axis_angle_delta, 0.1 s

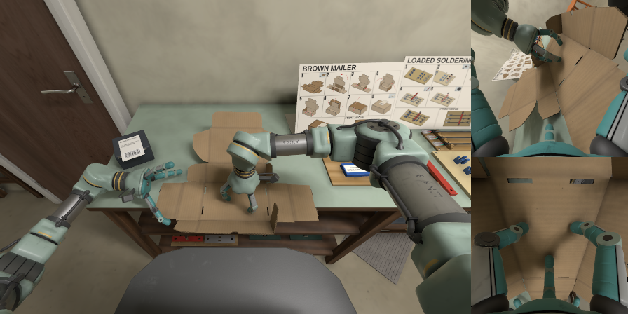R 439 -22 867, -1 1 -100, -86 51 1, 76, tips 0 -46 146, 40 22 146, -40 22 146. L 447 183 924, -1 -99 -17, -86 9 -51, 142, tips 0 108 127, 95 -55 129, -95 -55 129. Base. Head 0 49. Camera 101 2 1460, 66 0 -75, 0 -100 0

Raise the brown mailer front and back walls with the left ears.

right position: 0.0 -0.1 -0.9; rotation: -0.49 -0.76 -0.43 0.7; gripper: 6.0; thumb: 0.0 0.1 0.0; index: -0.7 0.1 0.0; middle: 0.1 -0.1 0.1
left position: -0.1 -3.0 -1.5; rotation: 0.02 -0.93 -0.38 1.0; thumb: 0.0 0.1 -0.1; index: 0.1 0.0 0.0; middle: 0.0 0.1 0.0
base: 0.0 0.0 0.0
